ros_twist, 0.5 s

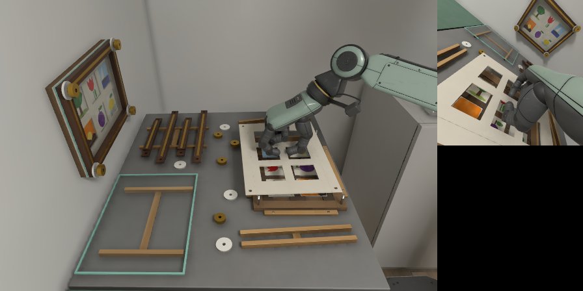R 498 -243 834, 3 0 -100, 100 -6 3, 6, tips 22 37 129, 25 71 131, 8 54 76, -13 52 68. Base. Camera 644 369 1306, 1 -81 -58, -100 1 -4

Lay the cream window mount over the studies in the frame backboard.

twist: {linear: {x: -0.041, y: 0.005, z: -0.017}, angular: {x: 0.03, y: 0.01, z: -0.05}}
gripper: {position: 0.000}
thumb: {thumb_x: 0.000, thumb_y: 0.000, thumb_z: 0.000}
index: {index_x: 0.000, index_y: 0.000, index_z: 0.000}
middle: {middle_x: 0.000, middle_y: 0.000, middle_z: 0.000}
ring: {ring_x: 0.000, ring_y: 0.000, ring_z: 0.000}
cmd_vel: {linear: {x: 0.000, y: 0.000}, angular: {z: 0.000}}
